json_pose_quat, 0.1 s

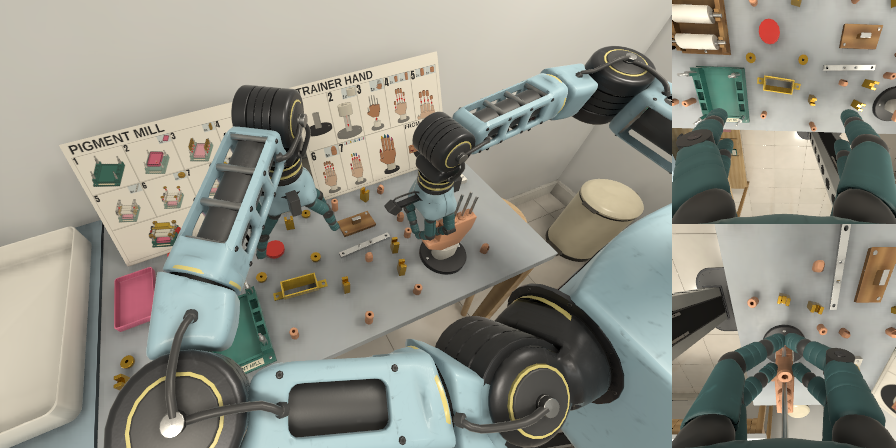R 355 87 150, 0 -8 -100, 100 -2 1, 0, tips 18 -5 130, 19 8 130, -19 16 131, -19 -14 131. L 400 340 236, 0 0 -100, 0 -100 0, 112, tips 19 66 131, 19 -66 131, -19 -66 131, -19 66 131. Base. Camera 60 401 676, 57 -23 -79, -41 -91 -3
{"right": {"position": [0.355, 0.087, 0.150], "rotation": [0.031, 0.714, 0.699, -0.028], "gripper": 0.000, "thumb": [0.018, -0.005, 0.130], "index": [0.019, 0.008, 0.130], "middle": [-0.019, 0.016, 0.131], "ring": [-0.019, -0.014, 0.131]}, "left": {"position": [0.400, 0.340, 0.236], "rotation": [0.000, 1.000, 0.000, -0.001], "gripper": 0.112, "thumb": [0.019, 0.066, 0.131], "index": [0.019, -0.066, 0.131], "middle": [-0.019, -0.066, 0.131], "ring": [-0.019, 0.066, 0.131]}, "base": [0.000, 0.000, 0.000]}

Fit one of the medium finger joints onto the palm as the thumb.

{"right": {"position": [0.355, 0.087, 0.149], "thumb": [0.018, -0.003, 0.130], "index": [0.019, 0.004, 0.130], "middle": [-0.019, 0.011, 0.129], "ring": [-0.019, -0.009, 0.129]}}
